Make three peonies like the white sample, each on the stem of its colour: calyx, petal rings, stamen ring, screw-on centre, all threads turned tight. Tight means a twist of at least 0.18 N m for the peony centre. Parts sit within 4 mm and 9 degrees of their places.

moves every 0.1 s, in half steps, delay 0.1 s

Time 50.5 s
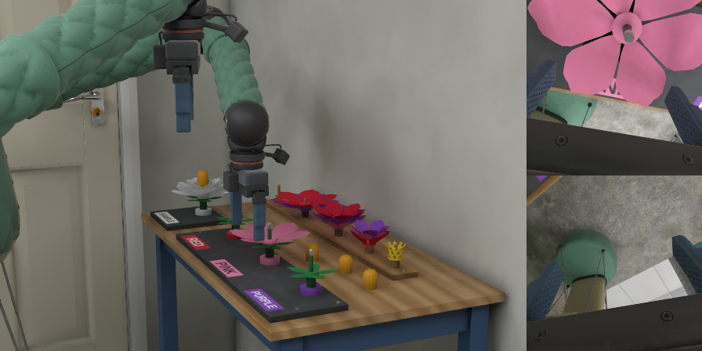C511 R468547588500600500505500400110e400533492 L489613673499600501540501408110e460519790

L516474565500490500500
L522482587498488499500
L525490599500488500500e464510569
L528494606500488500500e460510568
L528494606501488498500e459512565
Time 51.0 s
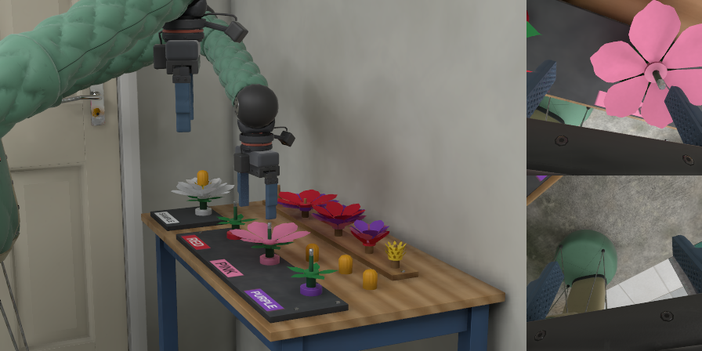C511 R468546588500600500505500400110e400533492 L495608692499600500548500412110e451517805

L528496607501488498500e457514564
L529496608500488500500e459518560
L529500610500488500500e458520558
L529502610500488500500e461522550
L529502610500488500500e460520548
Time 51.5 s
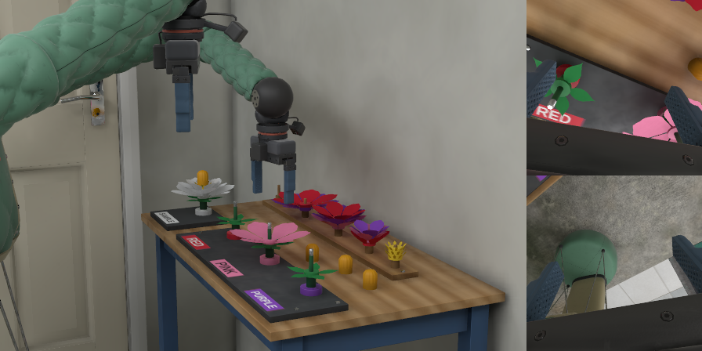C511 R468546588500600500505500400110e399533492 L503608720500600500557500418110e438520824

L528504607501488498500e463520542
L528508603501488498500e468522536
L526512596500488500500e472522531
L520518580500488500500
L514522561503488499500
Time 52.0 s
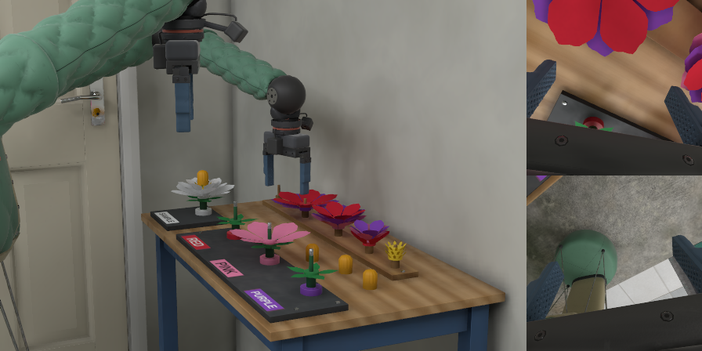C511 R468546588500600500505500400110e399533492 L511610747500600500566500425110e426524837

L510522540503490499500
L505518518500492500500
L499510506
hold
hold
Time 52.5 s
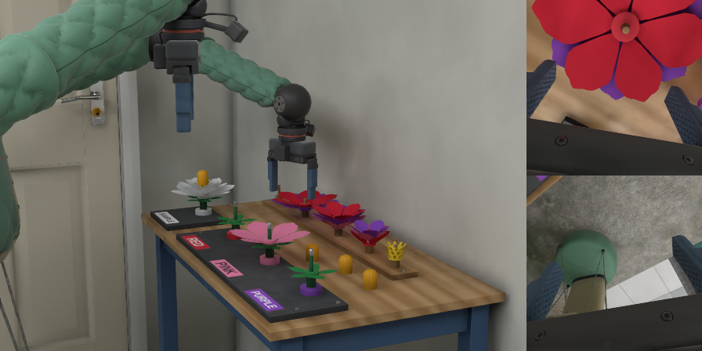C511 R468547588500600500505500400110e399533492 L514615757500600500572500431110e423528840

hold
L499510502
L499520502
L497522501
L497518501
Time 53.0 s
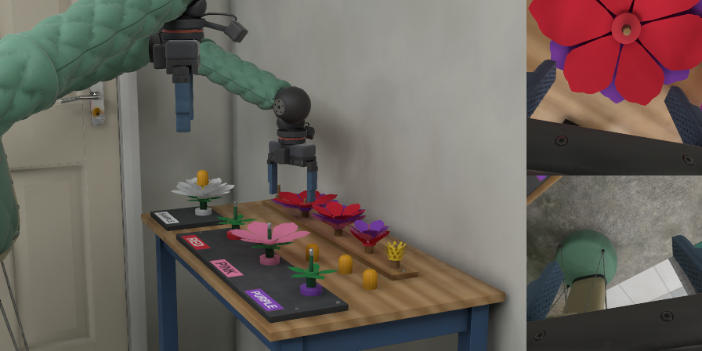C511 R468546588500600500505500400110e399533492 L513618757500600500572500431110e424529840

hold
hold
L497496501501500498480
hold
hold
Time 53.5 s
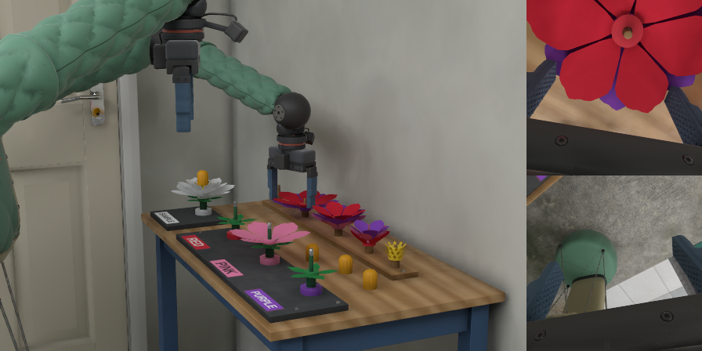C511 R468546588500600500505500400110e399533492 L513620757500600500572500431109e424530840

hold
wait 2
L499490502
L499480502e509492491
L497472501e506488492
L496468498e505490494
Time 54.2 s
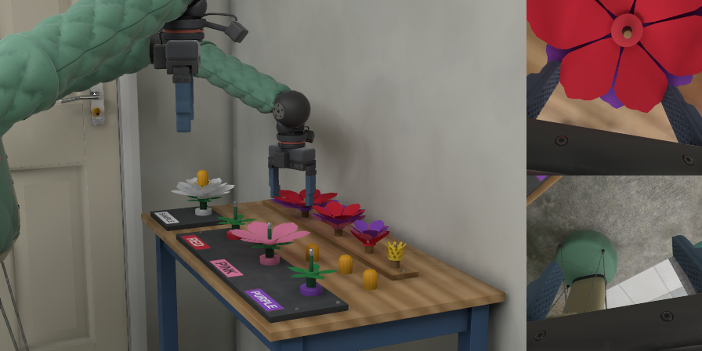C511 R468547588500600500505500400110e399533492 L514619757500600501572500431102e424529840

L493464497500504500500e505492494
L486460491500508500500e503488495
L471460478500512500500
L456462462500514500500
L440466448500514500500
